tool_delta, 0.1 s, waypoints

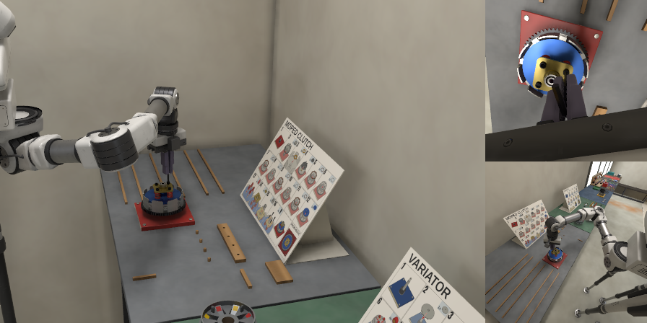R -206 756 1661, 0 100 0, 73 0 68, 4. Base. Camera 903, 1 40 92, 100 -3 0

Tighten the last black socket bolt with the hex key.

R500501500500500609496 B500500500
